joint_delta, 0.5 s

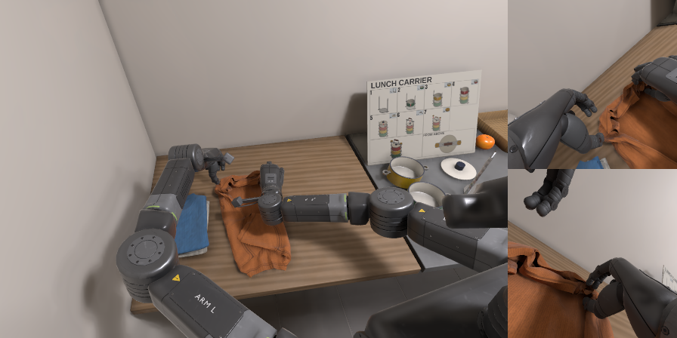R joints 77 -15 -95 43 -3 -78 101, 694 77 30, 60 -21 -77, 72 -26 64, 23, tips 15 28 124, 23 65 126, 6 66 125, -9 40 66, -21 39 59. L joints 100 40 -99 63 103 -42 -4, 695 242 102, 6 -13 -99, -91 40 -11, 40, tips 15 -19 124, 23 -75 125, 7 -74 126, -10 -40 66, -21 -39 60. Torso joints 221. Base. Camera 15 307 764, 69 -19 -69, -30 -95 -4

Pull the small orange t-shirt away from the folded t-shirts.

R500494501478500517499490t500505500i500493499m500495500r500500499l500500499 L500500500500500500500501t500500501i500500500m500500500r500500499l499500499 B500500500
